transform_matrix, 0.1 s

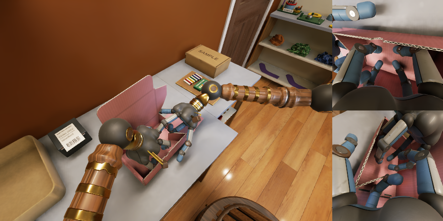R 610 8 58, 16 88 -45, 98 -19 -1, 195, tips 0 -111 178, 52 0 179, -1 139 161, 26 0 113. L 610 59 34, 1 -40 -92, -73 63 -28, 49, tips 0 34 179, 35 0 179, 0 -34 179, -34 0 178. Base. Camera 379 229 623, 44 -46 -77, -73 -68 -1
right matrix: 0.095 0.983 0.160 0.610 0.437 -0.185 0.880 0.008 0.894 -0.014 -0.447 0.058; gripper: 0.195; thumb: 0.000 -0.111 0.178; index: 0.052 0.000 0.179; middle: -0.001 0.139 0.161; ring: 0.026 0.000 0.113
left matrix: -0.686 -0.727 0.011 0.610 -0.669 0.626 -0.400 0.059 0.285 -0.282 -0.916 0.034; gripper: 0.049; thumb: 0.000 0.034 0.179; index: 0.035 0.000 0.179; middle: 0.000 -0.034 0.179; ring: -0.034 0.000 0.178
base: 0.000 0.000 0.000

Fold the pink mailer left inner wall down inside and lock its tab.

right matrix: 0.084 0.983 0.161 0.610 0.447 -0.182 0.876 0.005 0.891 -0.002 -0.455 0.057; thumb: 0.000 -0.118 0.176; middle: 0.001 0.144 0.158
left matrix: -0.687 -0.727 0.011 0.609 -0.668 0.624 -0.406 0.058 0.288 -0.286 -0.914 0.026; gripper: 0.053; thumb: 0.000 0.038 0.181; middle: 0.000 -0.035 0.179; ring: -0.038 0.001 0.180
